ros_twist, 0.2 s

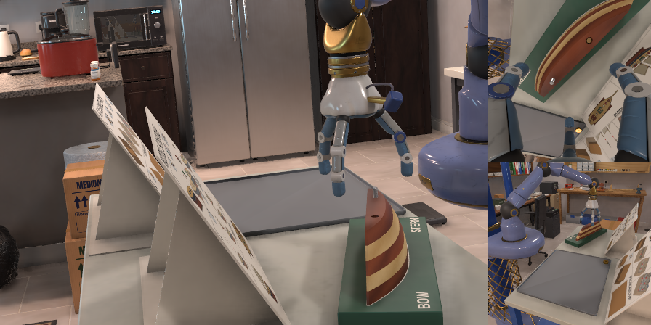R 461 356 158, -1 0 -100, 99 -11 -1, 134, tips 0 -76 147, 65 37 147, -65 37 147. Base. Camera 779 1428 441, -14 -97 -22, -98 16 -9

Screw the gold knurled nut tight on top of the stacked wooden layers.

twist: {linear: {x: 0.077, y: -0.174, z: -0.002}, angular: {x: -0.01, y: 0.00, z: 1.31}}
gripper: {position: 0.118}
thumb: {thumb_x: 0.000, thumb_y: 0.032, thumb_z: -0.001}
index: {index_x: -0.033, index_y: -0.019, index_z: 0.003}
middle: {middle_x: 0.037, middle_y: -0.021, middle_z: 0.001}
cmd_vel: {linear: {x: 0.002, y: 0.000}, angular: {z: 0.00}}
